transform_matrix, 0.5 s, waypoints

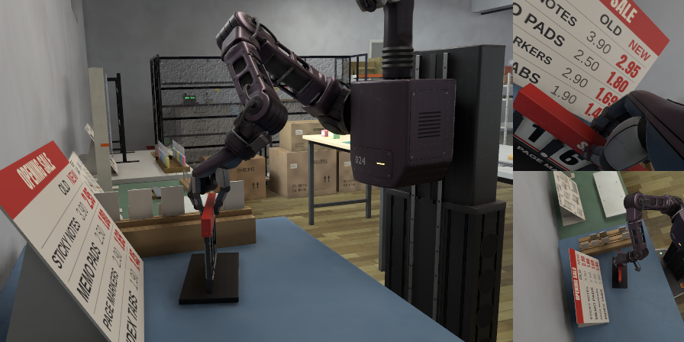R 489 -26 137, 6 -1 -100, 85 -52 6, 9, tips 12 28 104, 20 49 106, 6 50 105, -8 36 47, -18 35 43. Base. Camera 827 753 355, -48 -86 -17, -87 50 -3
matrix: 0.521 0.851 0.064 0.489 0.854 -0.521 -0.011 -0.026 0.024 0.060 -0.998 0.137; gripper: 0.009; thumb: 0.012 0.028 0.104; index: 0.020 0.049 0.106; middle: 0.006 0.050 0.105; ring: -0.008 0.036 0.047; little: -0.018 0.035 0.043
base: 0.000 0.000 0.000

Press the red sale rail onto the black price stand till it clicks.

matrix: 0.520 0.853 0.050 0.488 0.854 -0.520 -0.013 -0.026 0.015 0.050 -0.999 0.135; gripper: 0.000; thumb: 0.020 0.072 0.074; index: 0.014 0.023 0.092; middle: 0.003 0.028 0.092
